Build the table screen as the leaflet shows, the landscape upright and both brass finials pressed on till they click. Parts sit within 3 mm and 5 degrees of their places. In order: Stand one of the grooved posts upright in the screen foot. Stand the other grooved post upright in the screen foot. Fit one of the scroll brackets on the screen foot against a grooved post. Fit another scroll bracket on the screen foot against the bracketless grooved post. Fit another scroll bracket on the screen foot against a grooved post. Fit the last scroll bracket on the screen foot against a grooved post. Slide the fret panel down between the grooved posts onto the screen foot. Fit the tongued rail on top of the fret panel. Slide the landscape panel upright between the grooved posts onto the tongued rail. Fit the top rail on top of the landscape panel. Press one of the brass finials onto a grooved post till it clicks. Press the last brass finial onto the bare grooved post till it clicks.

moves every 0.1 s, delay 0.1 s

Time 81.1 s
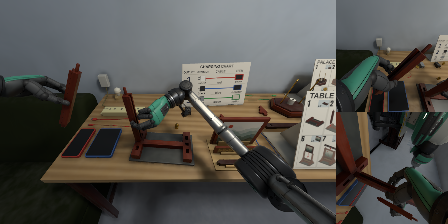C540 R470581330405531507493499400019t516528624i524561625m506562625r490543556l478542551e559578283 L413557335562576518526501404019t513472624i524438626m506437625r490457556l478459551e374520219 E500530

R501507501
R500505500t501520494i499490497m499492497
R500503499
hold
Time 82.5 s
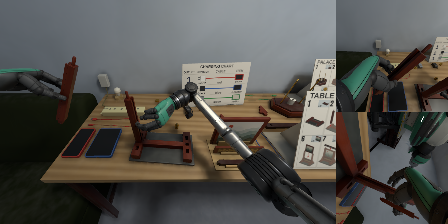C540 R478579329406532509488491401033t516521625i525570626m506569625r490542557l478541552e563580281 L414545334564576514521500402019t513472624i524438626m506437625r490457556l478459551e373521220 E500530

R514491499485510499500t499495500r500498507l501498506e517507492 L503449495500506499500e497513513
R508493500485510500500r500499504 L503451495500506498500e500501514
R506495500485510500500l500500503 L503452495499507498500e503486511
R506495500485510500500r500500502l500500502 L504450494499507498500e507472507
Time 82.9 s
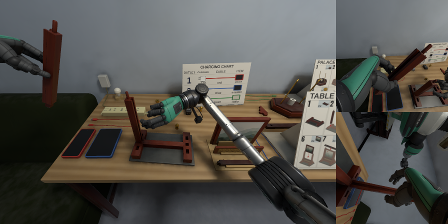C540 R481577330408536515475473407042t515518625i524576626m506575625r490541562l478539557e569583278 L415527332566574509514499401019t513472624i524438626m506437625r490457556l478459551e373521225 E500530

R507494500484510500500r500500502 L507447492501507497500e510467504
R507495499484510499500r500500502 L509448490501507497500e510471503
R507494500484511499500r500500502l501500501 L512466484502505496500e502494498
R506494500485510499500 L513490478502502494500
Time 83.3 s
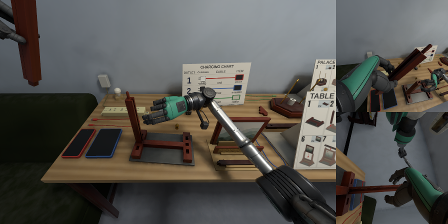C540 R484575330411541520461453421042t515518625i524576626m506575625r490541565l478539559e574586273 L419508327570572503505500400019t513472624i524438626m506437625r490457556l478459551e376511225 E500530

R504496499488508500500 L509509481501499494500
R502496500492506500500l500500501 L504515489501498496500
R503498501494505500500 L504519494
R503498501494504500500 L505519496500498499500
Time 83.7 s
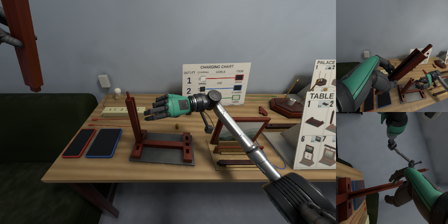C540 R486573331414545523452442434042t515518625i524576626m506575625r490541566l479539560e577588271 L423514322574567506507501400019t513472624i524438626m506437625r490457556l478459551e372531227 E500530

R503498500494504500500 L504519496500497499500e507567534
R503497500492505500500 L503527495500496498500e511557518
R505495499488508500500 L503540492499495498500
R506494499485510499500 L502546491499494497500
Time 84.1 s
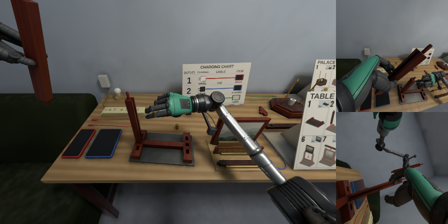C540 R488572331416549523447435446042t515518625i524576626m506575625r490541566l479539560e580589268 L424525320576565510513501401019t513472624i524438626m506437625r490457556l478459551e376559236 E500530

R506493500485510499500 L502541493499494498500
R506494501485510499500 L502532495499496499500
R507495501484511500500 L502522497499497499500
R507495500484511500500 L501513498
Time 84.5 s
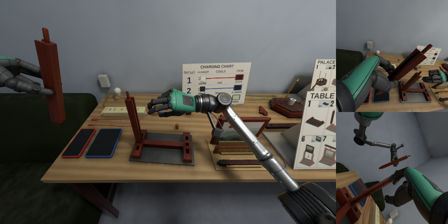C540 R491570331420556524439426471042t515518625i524576626m506575625r490541566l479539560e585589264 L425539318577562515520500402019t513472624i524438626m506437625r490457556l478459551e383575232 E500530

R506494500485510499500
R506494501485510499500 L501501499
R506494501484511499500e519490496
R506495501484511499500e520488496
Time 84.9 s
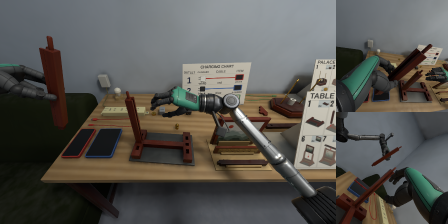C540 R494568332425563522436423499042t515518625i524576626m506575625r490541566l479539560e592586262 L425541318577562515520499402019t513472624i524438626m506437625r490457556l478459551e384576231 E500530

R507494501485510499500e518487497
R506494500484510500500
R506494501484511500500
R506495501484511499500
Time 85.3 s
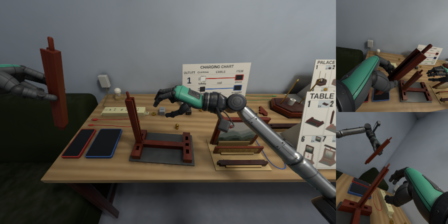C540 R497566332430569518437428530042t515518625i524576626m506575625r490541566l479539560e599580262 L425541318577562515520499402019t513472624i524438626m506437625r490457556l478459551e384576231 E500530

R507495501484510499500
R507494501485510499500
R507494501485511499500
R506495501484511499500
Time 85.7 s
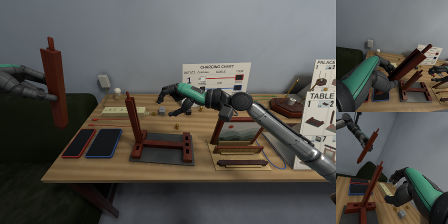C540 R499564333433573513442437552042t515518625i524576626m506575625r490541566l479539560e605574262 L425541318577562515520499402019t513472624i524438626m506437625r490457556l478459551e383576231 E500530

R506495502484511499500
R506495501484510499500
R507495501484510499500
R507494502484511499500
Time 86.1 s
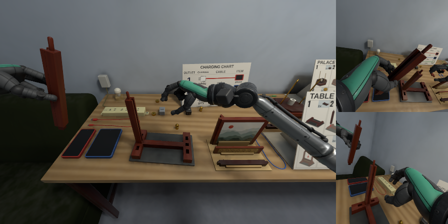C540 R502562333435576505451453574042t515518625i524576626m506575625r490541566l479539560e607570263 L425541318577562515520499402019t513472624i524438626m506437625r490457556l478459551e384576231 E500530

R507494502484511499500
R506495502484511499500
R507495502484510499500
R507495502484510499500
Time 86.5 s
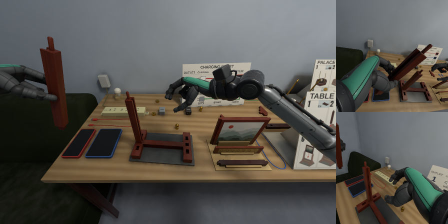C540 R505560334437577497464474589042t515518625i524576626m506575625r490541566l479539560e606566266 L425541318577562515520499402019t513472624i524438626m506437625r490457556l478459551e384576231 E500530

R507495501484510499500
R506495501486510498500
R505496501488508498500
R504497501491506499500
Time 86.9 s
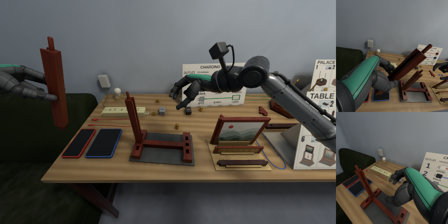C540 R508558334437577490477494597042t515518625i524576626m506575625r490541566l479539560e605563270 L425541318577562515520499402019t513472624i524438626m506437625r490457556l478459551e383576231 E500530

R503498501493505500500
R502498500496503500500
R501499500
hold
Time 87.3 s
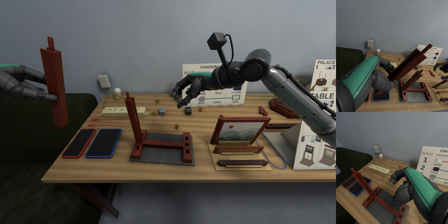C540 R509558334437576487481501598042t515518625i524576626m506575625r490541566l479539560e604562271 L425541318577562515520499402019t513472624i524438626m506437625r490457556l478459551e383576231 E500530

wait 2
B499495500
B498487500
R503499499500500500500 L502498499 B497477500
B496468500
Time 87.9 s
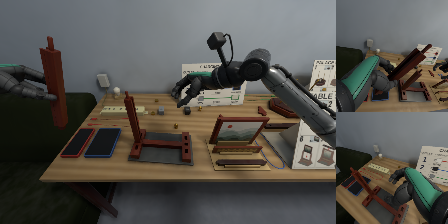C540 R509558334437577487481501598042t515518625i524576626m506575625r490541566l479539560e607562270 L425541318577562515520499402019t513472624i524438626m506437625r490457556l478459551e386576231 E500530

B495460500
B494454500
B494448500
B493444500
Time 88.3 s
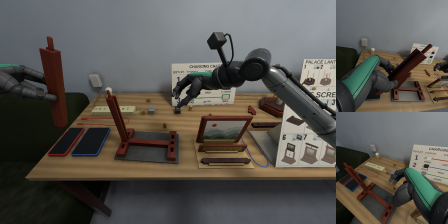C540 R509558334437577487481501598042t515518625i524576626m506575625r490541566l479539560e608562270 L425541318577562515520499402019t513472624i524438626m506437625r490457556l478459551e387576231 E500530

B493442499
B493442499
B493443500
B493446500
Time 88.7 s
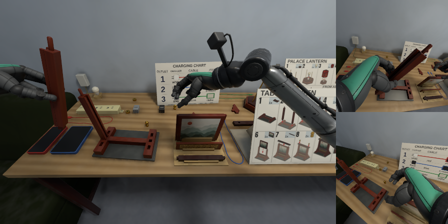C540 R509558334437576487481501598042t515518625i524576626m506575625r490541566l479539560e607562270 L425541318577562515520499402019t513472624i524438626m506437625r490457556l478459551e386576231 E500530

B494451500
B495457500
B496464500
B497472500
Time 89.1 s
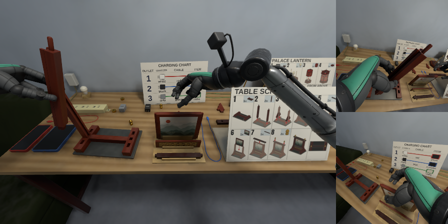C539 R509558334437576487481501598042t515518625i524576626m506575625r490541566l479539560e605562271 L425541318577562515520499402019t513472624i524438626m506437625r490457556l478459551e384576231 E500530

B498482500
B499491500
hold
hold
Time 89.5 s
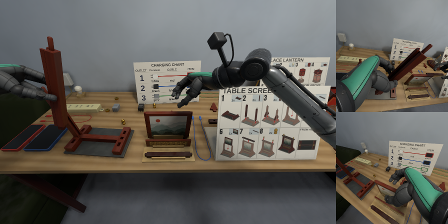C540 R509558334437576487481501598042t515518625i524576626m506575625r490541566l479539560e604562271 L425541318577562515520499402019t513472624i524438626m506437625r490457556l478459551e383576231 E500530

hold
hold
hold
hold
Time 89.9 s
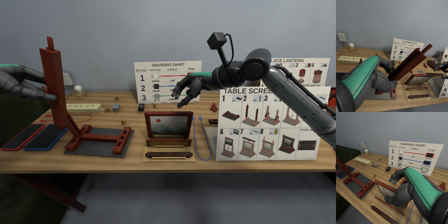C540 R509558334437576487481501598042t515518625i524576626m506575625r490541566l479539560e604562271 L425541318577562515520499402019t513472624i524438626m506437625r490457556l478459551e383576231 E500530

hold
L504504504499500499500
L510510509498501499500
L516516514497501499500
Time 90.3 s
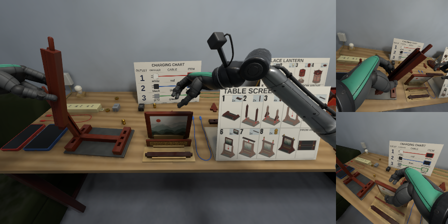C540 R509558334437577487481501598042t515518625i524576626m506575625r490541566l479539560e604562271 L426542319577562514520498402019t513472624i524438626m506437625r490457556l478459551e384576232 E500530

L520521518496501498500
L524526523495502497500
L528530527495502496500
L530532529494502496500
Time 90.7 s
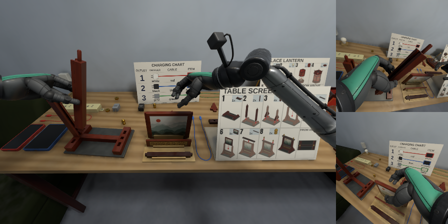C540 R509558334437577487481501598042t515518625i524576626m506575625r490541566l479539560e604562271 L437554329580560507516490402019t513472624i524438626m506437625r490457556l478459551e384575235 E500530

L530533529494501496500e510506522
L530533528494501497500
L528533526495501497500
L521530519497501497500
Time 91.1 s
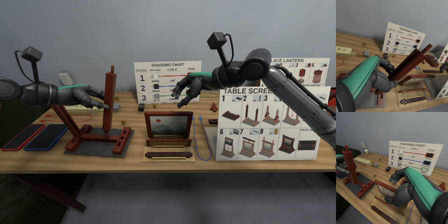C540 R509558334437577487481501598042t515518625i524576626m506575625r490541566l479539560e604562271 L449567339582557500513481403019t513472624i524438626m506437625r490457556l478459551e389578245 E500530

L512525511498500498500
L505516505
L501508501
L500503499
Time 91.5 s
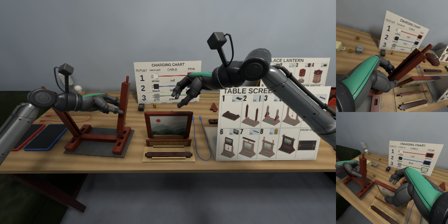C540 R509558334437577487481501598042t515518625i524576626m506575625r490541566l479539560e604562271 L454576343584555498512478403019t513472624i524438626m506437625r490457556l478459551e392581246 E500530

L500501500
hold
L500500500
hold
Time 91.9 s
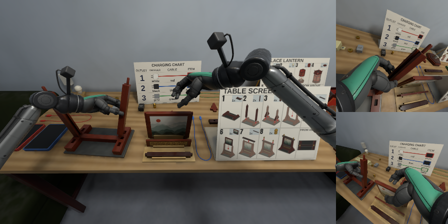C540 R509558334437576487481501598042t515518625i524576626m506575625r490541566l479539560e604562271 L453577343584555498512478403019t513472624i524438626m506437625r490457556l478459551e392581246 E500530

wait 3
L501503500499502500500
L502505500498503499500
L501505500
L501503501499500500500
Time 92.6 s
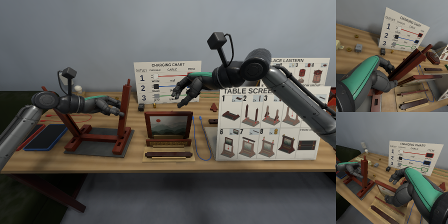C540 R509558334437576487481501598042t515518625i524576626m506575625r490541566l479539560e604562271 L454578343584554495509477403019t513472624i524438626m506437625r490457556l478459551e392582247 E500530

L502501503
L504500504
L502499501502500498500
L498499497504500496500
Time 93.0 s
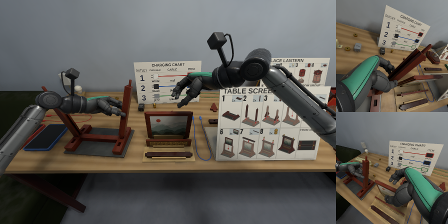C540 R509558334437576487481501598042t515518625i524576626m506575625r490541566l479539560e604562271 L455579344584553495509477403019t513472624i524438626m506437625r490457556l478459551e393582247 E500530

L493499493507500493500i499511496m499508497
L489498489509500490500
L487499487511500489500
L487500487511500489500
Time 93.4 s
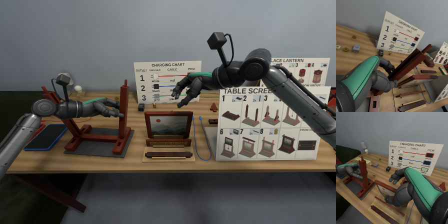C540 R509558334437576487481501598042t515518625i524576626m506575625r490541566l479539560e604562271 L452578341590544500507486401019t514472624i525438626m506437625r490457556l478459551e394587238 E500530

L488501488509500491500
L489501490508500492500
L493501494505500495500
hold
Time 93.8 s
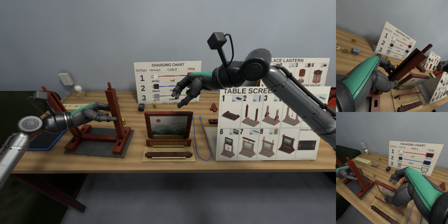C540 R509558334437576487481501598042t515518625i524576626m506575625r490541566l479539560e604562271 L447578337595532506507499400019t514472624i525438625m506437625r490457556l478459551e397593230 E500530

hold
hold
hold
L499504498501500499500
L498508497502500498500
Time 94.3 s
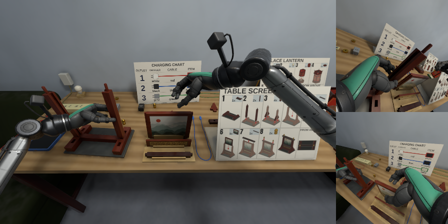C540 R509558334437576487481501598042t515518625i524576626m506575625r490541566l479539560e604562271 L447579337595531506506499400019t514472624i525438625m506437625r490457556l478459551e398593229 E500530

L498509498
L500507499t502480493
L501505499
L500503500
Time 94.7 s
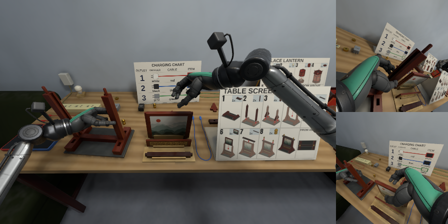C540 R509558334437576487481501598042t515518625i524576626m506575625r490541566l479539560e604562271 L447582336595530506506500400019t514472624i525438625m506437625r490457556l478459551e400595227 E500530

L500501500
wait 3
Rt500499500i500501500
Rt500493501i498509501m500490495
Rt500482501i496519501m499477480
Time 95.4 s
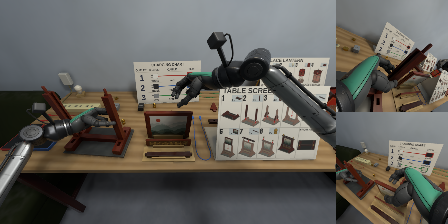C540 R509558334437576487481501598043t515518625i524576626m506575625r490541566l479539560e604562271 L446583336595530506506500400019t514472624i525438625m506437625r490457556l478459551e400595228 E500530

Rt500475499i493524499m500471461
Rt500477498i494521497m501480456
Rt500485497i495512497m501492471
hold
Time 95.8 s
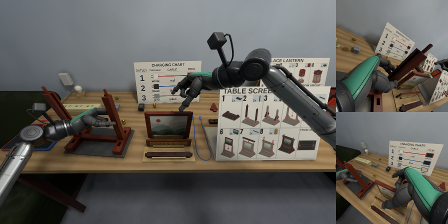C540 R509558334437576487481501598067t515491624i517603625m506544581r490541566l479539560e604562271 L446583336595530506506500400019t514472624i525438625m506437625r490457556l478459551e400595228 E500530

Rm500500496
hold
Rt500510502i500495502 Lt501490498i499506499m500504499
R501499500t500516502i500489502 L499500500t499500500i500501500m500501500
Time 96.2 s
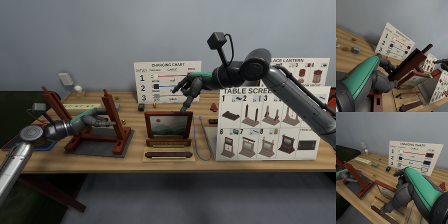C540 R509558334437576487481501598070t515489623i515605624m506544574r490541566l479539560e604562271 L446583336595530506506500400019t514472624i525438626m506437625r490457556l478459551e400595228 E500530

R502499500500501500500t500516501i500487501 L498499500t500501500i500499500m500499500
R503499500t500503500i500493501 L498498500t500501500i500498500m500498500
R507499499499502500500t500505500i500494500m500500499r500500499l500500499 L494495499t500501500i500497500m500497500
R514497497499505499500t500502500i500498500m500499500r500500501l501500500 L488490499t500502500i500497500m500497500
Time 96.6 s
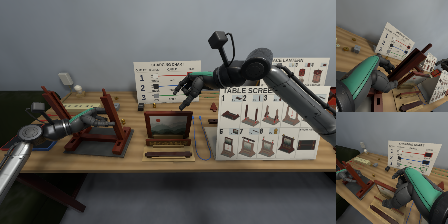C540 R511557334437576488483501599052t515502625i515593626m506544574r490541566l479539560e605562270 L445582336595530506506500400024t514474624i525436626m506435626r490457556l478459551e399594227 E500530

R526494496499509499500t500503500i500497500 L485478499500501498500t501508500i499491500m500492500r500502503l500500502
R540492495498514499500t500502500m500500501r500500501 L487462499499504495500i499490500m500491500r500503504l500501503
R549491494497517498500t500510500i500491500m500500498r500500498l500500498 L492450500498506493500r500502507l501502506
R552491494496518498500t501517499i501484500m500500497r500500497 L499446501497507491500
